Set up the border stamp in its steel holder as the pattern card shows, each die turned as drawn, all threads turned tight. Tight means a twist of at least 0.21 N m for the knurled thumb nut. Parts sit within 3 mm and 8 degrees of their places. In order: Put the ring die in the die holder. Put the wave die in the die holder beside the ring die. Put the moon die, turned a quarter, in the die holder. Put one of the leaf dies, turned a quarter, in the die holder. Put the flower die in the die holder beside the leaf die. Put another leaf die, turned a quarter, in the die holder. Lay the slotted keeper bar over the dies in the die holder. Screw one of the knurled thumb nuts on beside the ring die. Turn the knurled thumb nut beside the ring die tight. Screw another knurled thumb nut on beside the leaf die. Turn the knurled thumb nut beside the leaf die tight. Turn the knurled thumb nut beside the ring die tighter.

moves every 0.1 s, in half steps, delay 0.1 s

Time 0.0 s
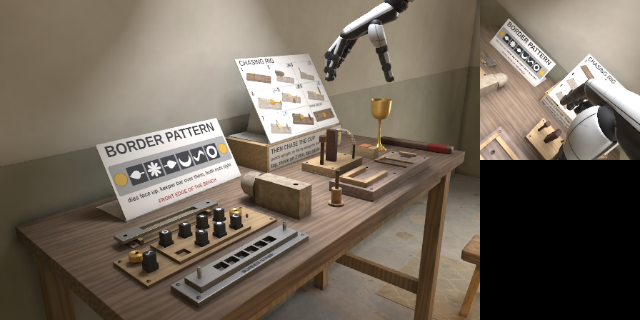C516 R584526533500600500412500547136t521485675i530648677m506649678r482650673l460647646e677442442

hold
B505501500
B517504500
B532508500
R494502501 B543511500
B549513500
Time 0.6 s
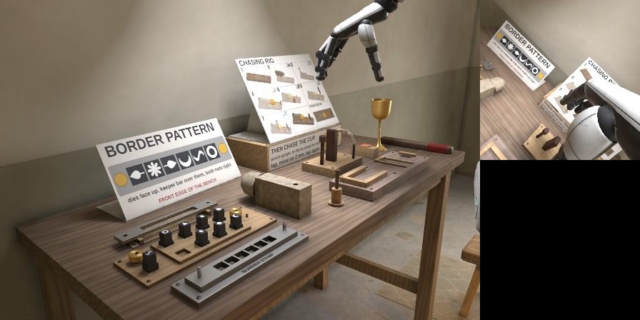C516 R575525536499600500412499547136t521484675i530648677m506649678r482650673l460647646e671442443

B547512500
B539510500
B527507501
B511503501
hold
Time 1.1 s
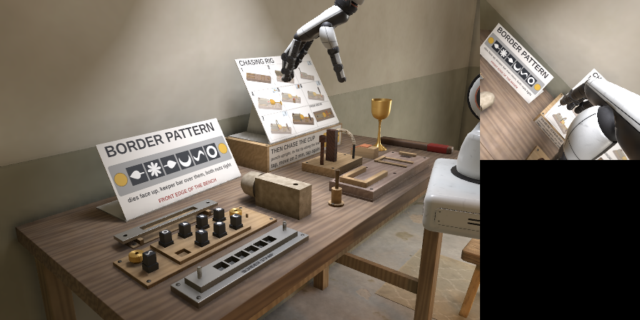C516 R554526541500600499412501547136t521484675i530649677m506649678r482650673l460647646e648442449

hold
hold
hold
R500500500
hold
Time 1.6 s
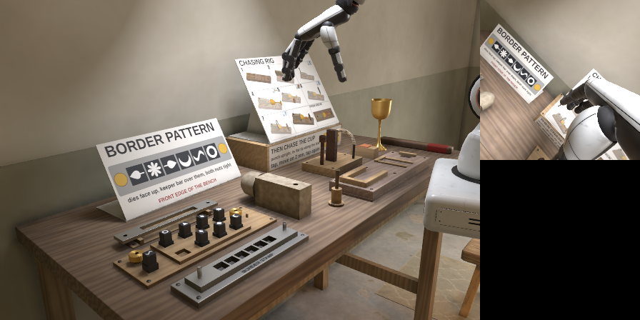C516 R554526541500600500412500547136t521484675i530648677m506649678r482650673l460647646e648442449

hold
Rm500498500
Ri497500500m500479499r500489502l500498501
Ri494500500m500443482r500447494l502472509
Ri493500499m502424449r502412457l508428497
Ri495500499m503440434r504426428l510413459
Rm503473450r502466437l506444434
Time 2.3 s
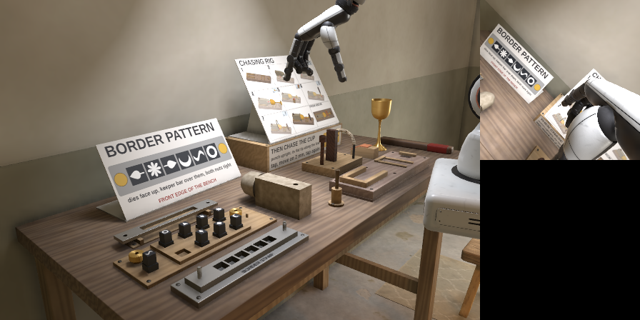C516 R554526541500600500412500547106t521484675i523648676m507576642r484572648l466591651e648442449

Rr501495465l502482448
Rm500499493r501500489l500501476
Rr500501495l501500497
Rm500500499r500500497l501500497
R493500491t500505501i499488502r500500498l501501497
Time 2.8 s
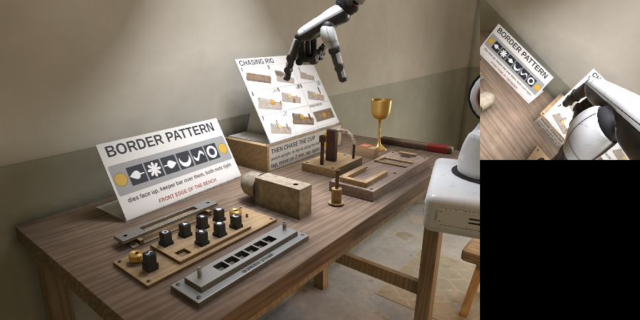C516 R554526541500600500412500547100t521484675i522648676m508562606r486557595l470555588e648442449

R476502474t500510501i499482502
R460504454500502500500t500512501i500483501
R445506439t500513500i500487500
R434508428500504500500t500512500i500487500
R425512417t500513500i500486500
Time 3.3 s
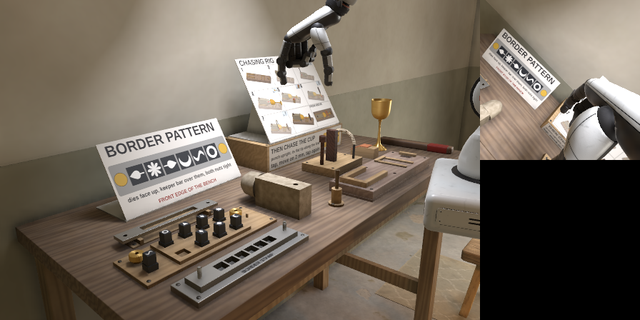C516 R544527529501600500413501548073t522500677i521626678m509562606r486557594l470556585e650442449

R420514410500504502500t500513500i500487500
R412516402500504502500t500512500i500488500
R409520397500504504500t500511500i500488500
R407522397498504504500t500511500i500488500
R405524395498504502500t500510500i500490500
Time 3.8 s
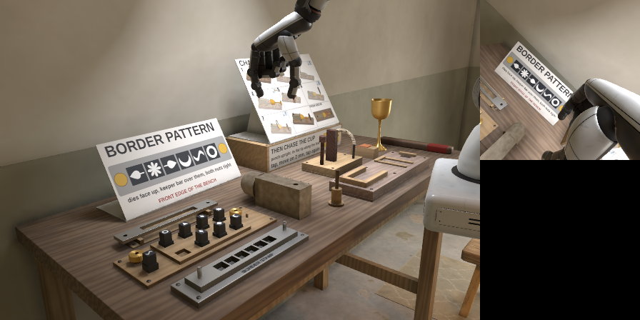C516 R523531506501600501415501552046t522517677i521607678m509562606r486557594l470556585e647442456

R403528395498506502500t500510500i500496500
R407532397498506504500t500510500i500497500
R411536400498506504500t500501500i500497500
R414538404498506502500t501511498i502484497m500500497r500501497l500500497
R420540410498506502500t500503500i500499500m500499500r500501500l500499500
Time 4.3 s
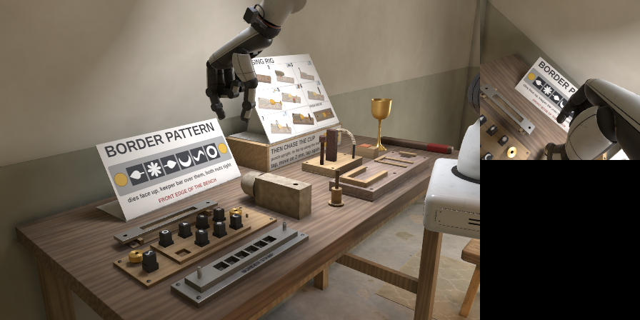C516 R497540477501600500418501557027t521531677i522598678m509562605r486557594l470556585e625443459

R425542417498506504500t500504500m500500501r500500501
R433546424500506504500l500500501
R438548432500506502500
R443548439498506502500
R451550447498506502500
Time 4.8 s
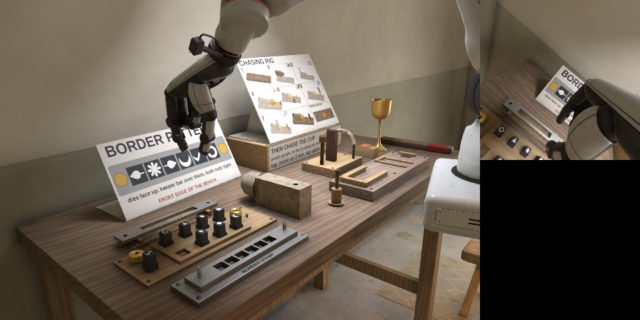C516 R477552454501600501421500562022t522536676i522596678m509562606r486557594l469555584e601451452

R460550454500506502500
R465550463500506504500
R471550467500506504500
R478548476498506502500
R484548480498504502500
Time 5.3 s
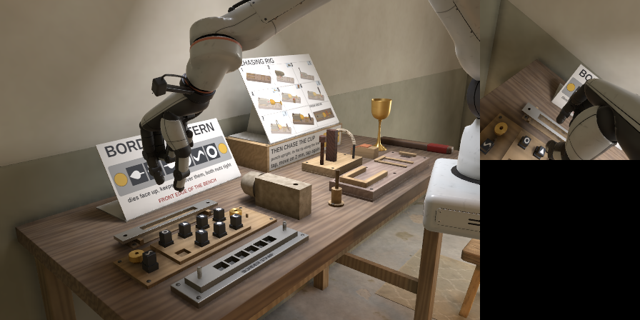C516 R465567441501600501425500567022t522536676i522596678m509562606r486557594l469555584e586462445

R487544487500504502500
R493542489500504502500
R495536493
R498534496
R500528498
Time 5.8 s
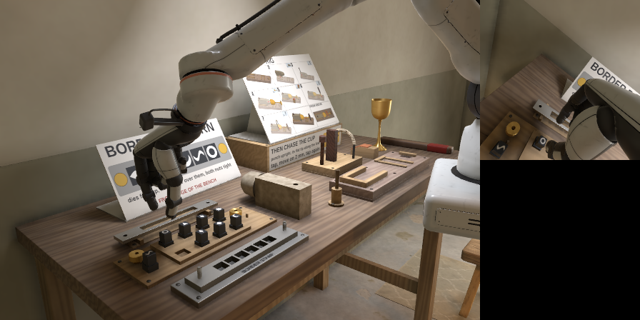C516 R461580437500600500428500569022t522536676i522596678m509562606r486557594l469555584e578470442

R502524498
R502514500
hold
hold
hold
hold
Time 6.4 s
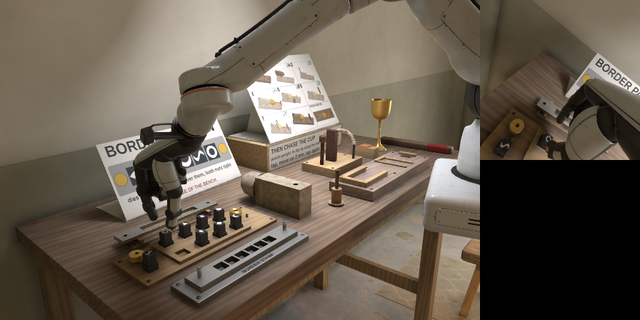C516 R460585436500600500428500569022t522536676i522596678m509562606r486557594l469555584e576472441

hold
R504496500
hold
R504496500
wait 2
R509500489
R514500479
R509498485
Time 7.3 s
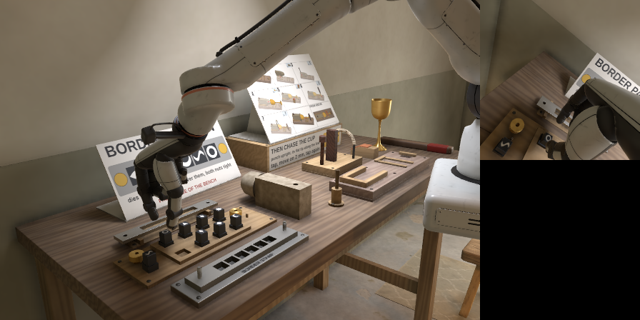C516 R461585436500600500428500569022t522536676i522596678m509562606r486557594l469555584e577471441

R504498496
hold
R502498500
R502498500t499503500i499498500
R502506500t499505500i499496500
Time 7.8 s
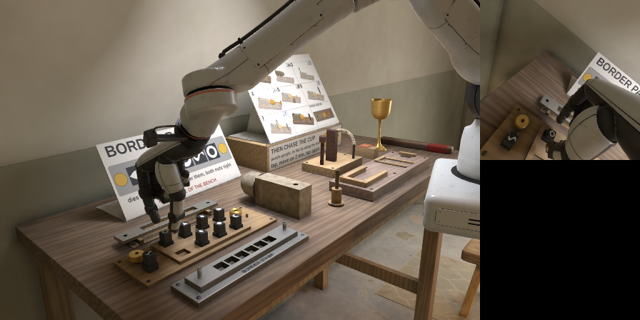C516 R462585433500600500428500569022t522536676i522596678m509562606r486557594l469555584e577471440

R502516498i500495500
R500518498500500498500t500504500i500495500
R502516500t500503500i500495500
R502510500t500503500i500495500
R504508500t500503500i500494500
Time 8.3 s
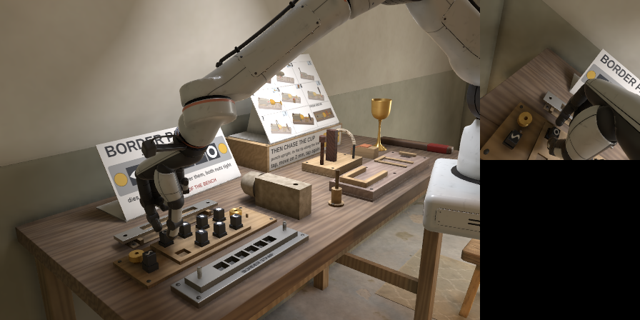C516 R462590433501600500428501569012t521542676i522590678m509562606r486557594l469555584e576473439

R504506498t500503500i500494500
R506504499t500504500i500497500
Rt500504500i500501499
Rt500504500
Rt500501500i500501500
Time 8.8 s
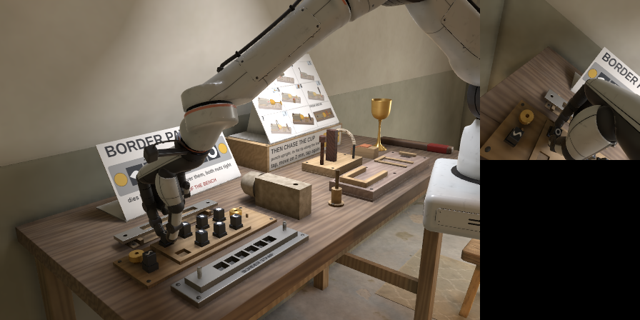C516 R463591432501600500428501569005t521547676i522585678m509562606r486557594l469555584e575474439

Rt500503499i501493499m500500498r500500499
Rt501508497i502487497m500499495r500500496l501501496
Rt501513496i502484495
Rm500500495r500500496l501501496
Rt501513496m500500495r500500496l501501497
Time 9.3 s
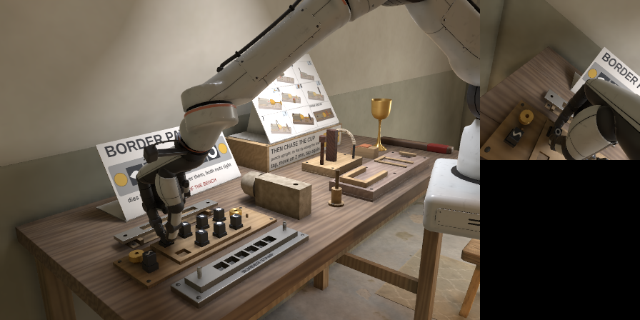C516 R463591433501600500428501569003t522548676i522583678m509562602r486557591l470556581e575474439

R504494500r500500496l501501497
R504474500m500500496r500501496l500501497
R510452499m500500496r500501496l500501497
R538444499
R568452500m500500496r499501496l500501497
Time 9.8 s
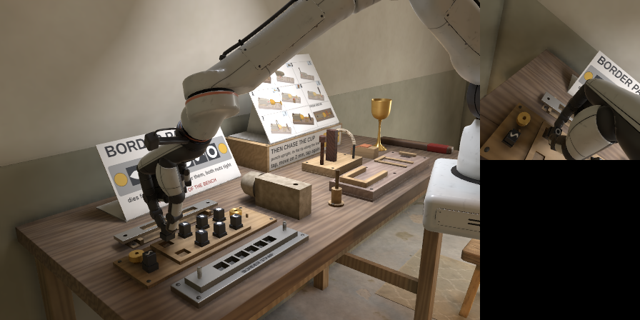C516 R464585432500600500428500569002t522549676i522583678m509562595r486558584l470558576e577471439

R595470498500502500500
R613486498m500501496r500501497l500501497
R621498499r500502498
R621500497500502498500
R613500498
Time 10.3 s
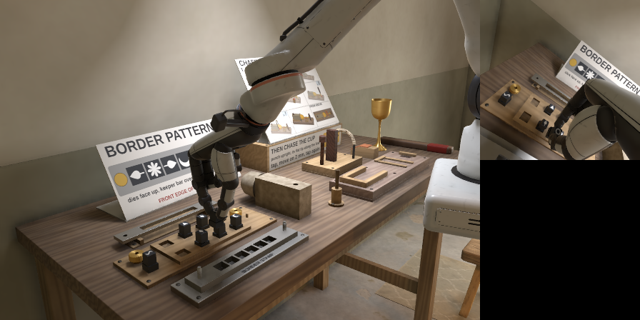C516 R492580432499600500428499570003t521549676i522583678m509563590r486559580l469559572e596456442

R602500499
R586504500
R568512500
R540526500
R514534501
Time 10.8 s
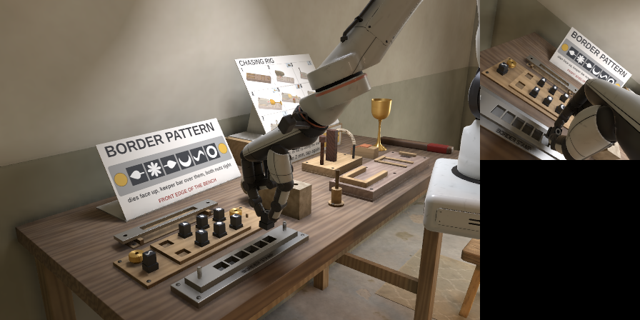C516 R514581431499600500429499570003t521549676i522583678m509563590r486560580l469559572e612448444

R502522502
R500504502
hold
hold
R502500502
R498502504496500496500
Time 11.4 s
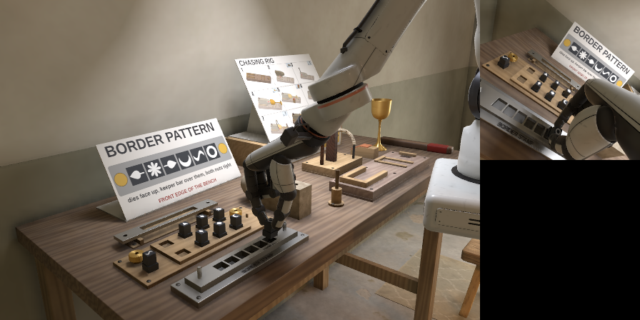C516 R516586431500600500429500570003t521549676i522583678m509563590r486560580l469559572e609449443

R493506505493500491500
R495508506493500491500
R500508504
R502506502
R502508500
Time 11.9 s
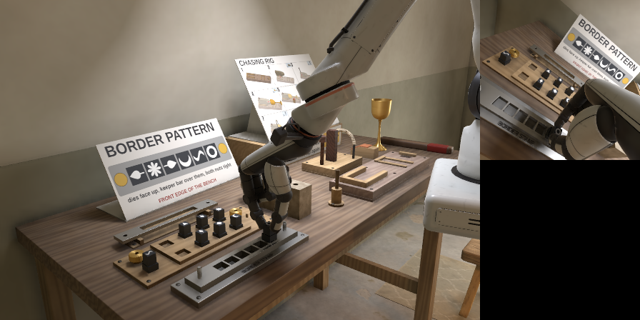C516 R515588432506600496429507570003t521549676i522583678m509563590r486560580l469559572e607450444

R502510500
R502508500
hold
hold
hold
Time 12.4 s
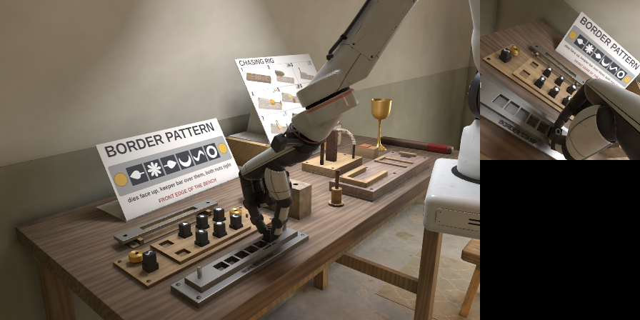C516 R515590432506600496429507570003t521549676i522583678m509563590r486560580l469559572e606450443

R502498502t501506498i501493498
R502500502t500501500i500499500
Rt500499500i500501500
Rt500499500i500502500
R502486500t500498500i500502500
R498472500t500498500i499503500
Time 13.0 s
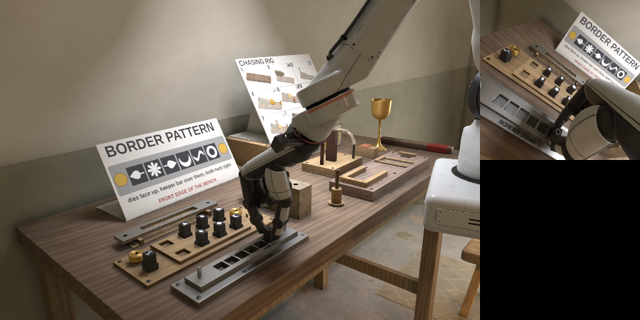C516 R515590432506600496429507570006t521547676i522585678m509563590r486560580l469559572e605450443

R480464494t500491500i499509500m500500503r500500504l501498504
R459466486t500491500i499510500m500499510r500498505l500498504
R434480478502500500500t500492500r500496507l501497508
R414492472502502502500i500504500m500500504r500498508l500499505
R403498467502502504500m499500503
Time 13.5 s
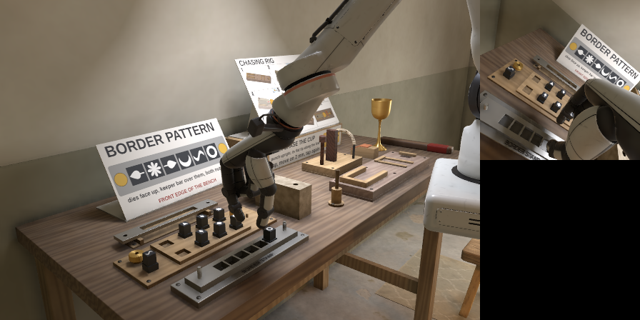C516 R503583428505600497429506570021t521537676i521596678m510562599r486557586l469556579e603451443

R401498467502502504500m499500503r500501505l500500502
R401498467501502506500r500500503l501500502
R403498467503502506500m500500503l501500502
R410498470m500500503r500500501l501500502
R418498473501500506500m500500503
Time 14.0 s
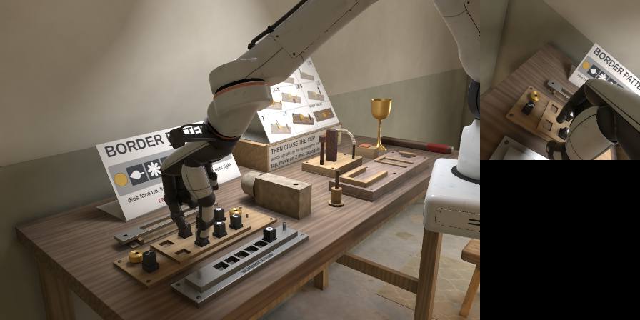C516 R476583418503600499431503572022t521536676i522598678m509562602r486557593l470556582e585465435

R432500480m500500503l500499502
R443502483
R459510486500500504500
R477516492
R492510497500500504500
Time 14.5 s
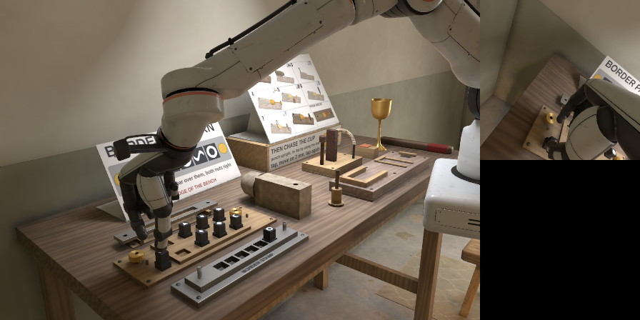C516 R460585413502600500431502572022t521536676i522598678m509561605r486557593l469555584e574479430

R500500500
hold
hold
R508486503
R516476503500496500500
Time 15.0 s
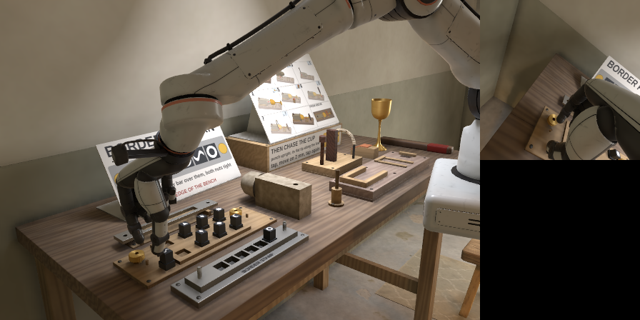C516 R459586413501600500431501572022t521536676i522598678m509561605r486557593l469555584e573481430

R530482507500492500500
R539498510500490500500
R532510507500492500500
R518516504500494500500
R508512501
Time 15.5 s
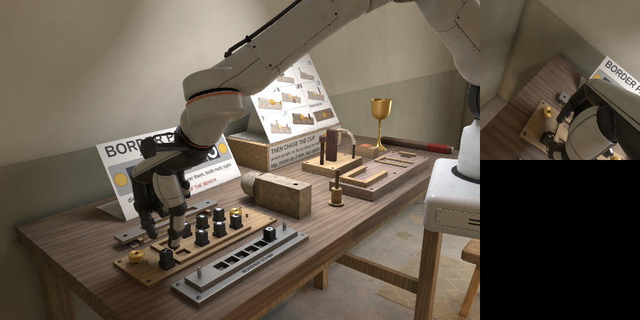C516 R466585414500600500426500567022t521536676i522598678m509561605r486557593l469555584e578473432

hold
hold
hold
hold
R502506502t500503501i499495500
R500514502
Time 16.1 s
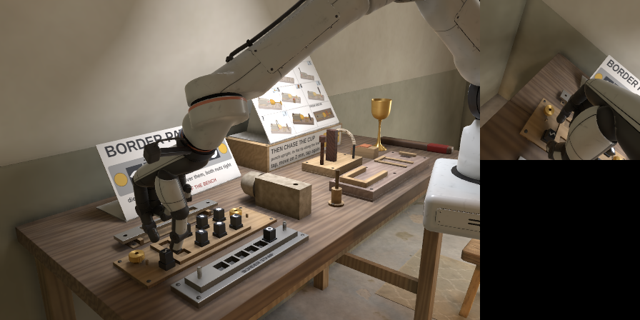C516 R466586414500600500426500567022t521536676i522598678m509561605r486557593l469555584e578473432

R500516502t501504500i500495500
R502512502t500505500i500494500
R502510500t500505500i500494500
R504508498t500504500i501494500
R504508498t500504500i501494500
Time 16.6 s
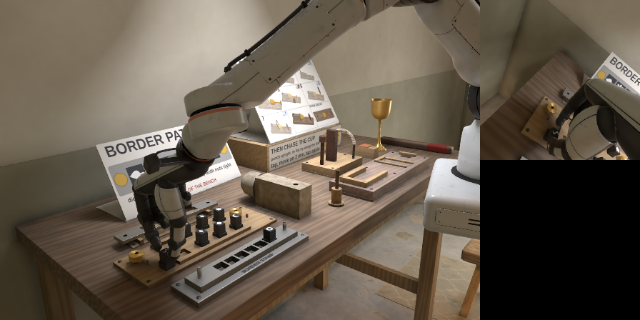C516 R466590415501600500426501567012t521542677i521590678m509561606r486557593l469555584e577475432

R504506498t500505500i501494500
R504502500500500502500t500505500i500494500
Rt500505500i500498500
Rt500503499i500495498m500500499
Rt501509497i502490496m500500496r500501497l501501497
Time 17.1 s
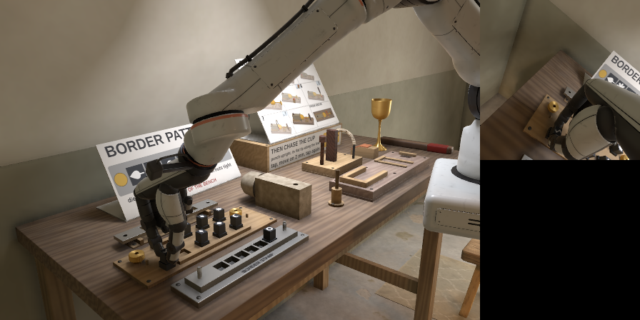C516 R466592414500600500426500567004t521547677i522584679m509561606r486557593l469555584e577475431

Rt501514495i503484494m500499495r500500496l501501496
R502498500t501515495m500500495r500500496
R502494500t501515495m500500495r500500496l501501496
R502474500m500500495r500500496
R508454503m500500496r499500496l501501497
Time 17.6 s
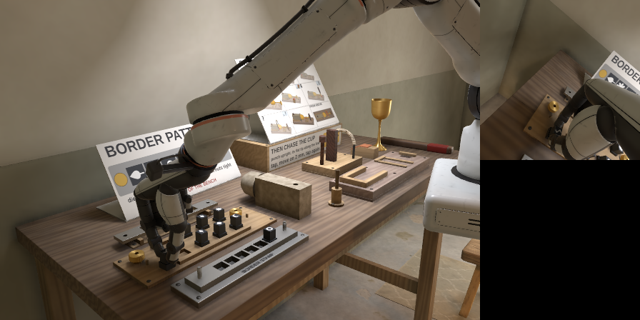C516 R466592414500600500426500567002t521548676i523582678m509562599r486557589l470557580e577475431

R529442509m500500496r499501496l500501497
R555446517500502500500m500500496r500501496l500501497
R580462523m500500496r500501496l500501497
R598482529500504498500m500501496r500501497l500501497
R608494532
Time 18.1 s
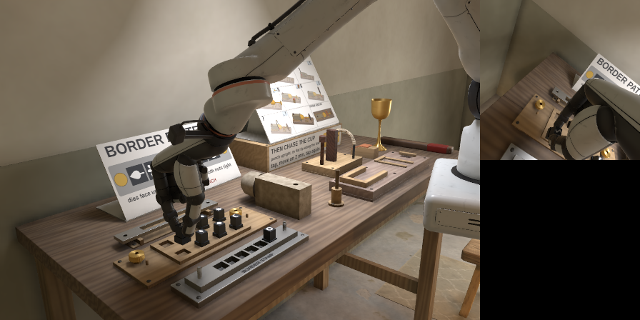C516 R476580417499600500426499567002t521548676i523582678m509562593r486558582l470558575e587463435

R606498530500504498500m500502498r499502498
R600500527
R588500526502504496500
R572510523
R553520515
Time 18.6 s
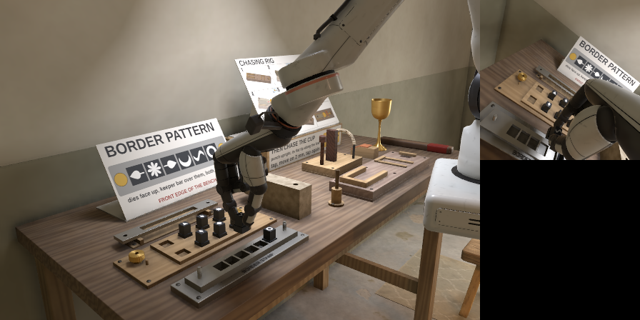C516 R501580425499600499428499570004t521548676i523582678m509564590r486560580l469559573e605451441

R529530509
R510530503
R502520502
hold
hold
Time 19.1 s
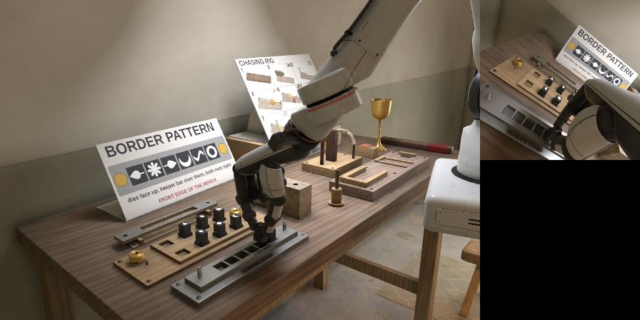C516 R511586428500600500429500570004t521548676i523582678m509564590r485560580l469559573e605451441

hold
R502500500500502500500
R502504500500506500500
R502506500502508500500
R500508500t503515496m500500499r500502499
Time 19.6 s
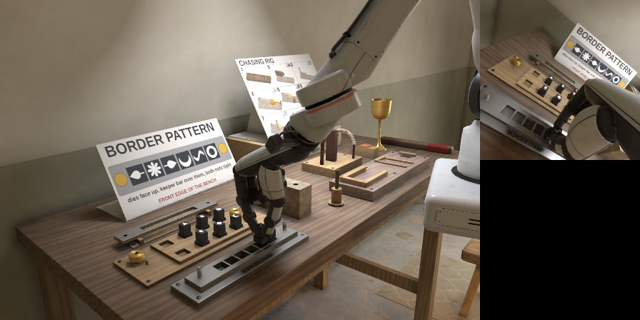C516 R511587428500600501431500573004t521548676i523582678m509564590r485560580l469559573e604451440

R500510500
R502510502
R502510502
R502508502
R502504500
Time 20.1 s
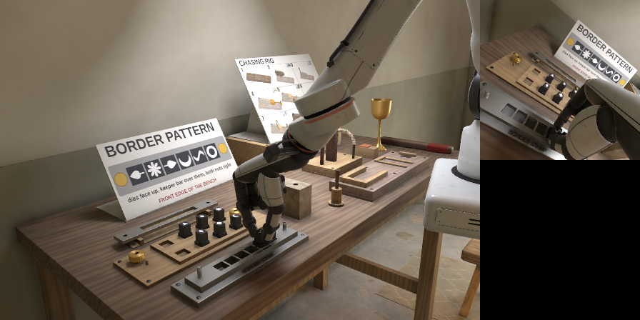C516 R510590428501600501432499573004t522548676i523582678m509564589r486561579l469559572e602453439

R502498500500500502500
hold
hold
R502500500t501511497i501489497
Rt500504499i500496499
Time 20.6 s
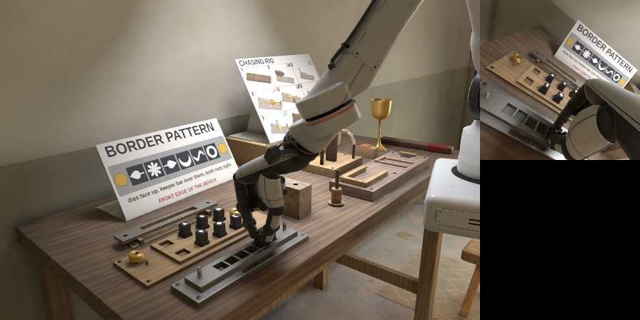C516 R510591428500600501432499573004t522548676i523582678m509564589r486561579l469559572e602453439

R502502502t500499500i500501500
R502498502t500498500
R502484502i500502500
R502470502498504500500t501498500i500502500
R497462512500522500500t500495500i499507500m500499502r500499502l500499502
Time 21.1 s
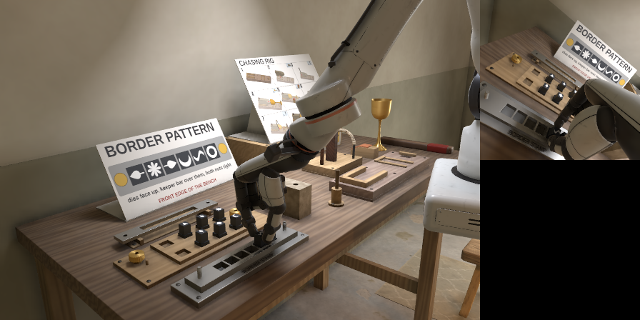C516 R510589428500600501432499574007t521546676i523584678m509564589r486561579l469559572e602453439

R492464523500542500500t500489500i499512500m500500503l500500504
R487478531500554500500t500492500m500498510r500497508l500499505
R487490535500560498500t500495500m500499506r500498505l502496506
R487498535500562498500m499499510r500498509l501497507
R487500535500562500500m499500508r500499507
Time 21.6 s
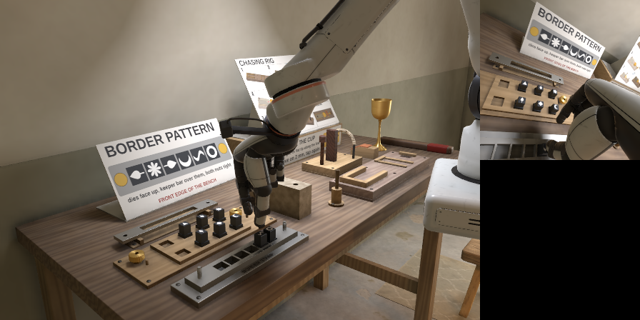C516 R507583434500600500471500596022t522536676i522597678m509562597r486558587l469556579e598455439

R489502533500562500500r500499506
R489500533500562498500i499500500l501500502
R487500533500564498500
R487502535500562500500m500500501
R489504537500562500500
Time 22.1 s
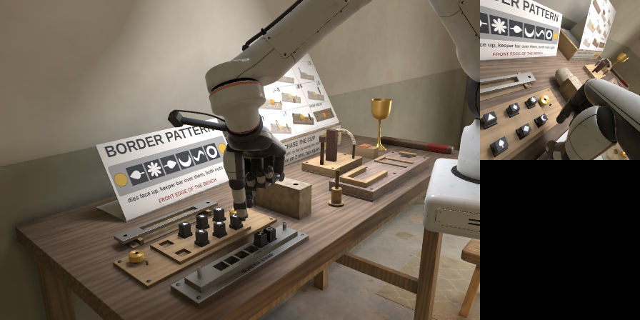C516 R503583443500600500530500595023t522536676i522597678m509562604r486557594l470555584e584465438

R488504539500560500500
R489512531500548498500
R492520523500534500500
R497514512500516500500
R502502504
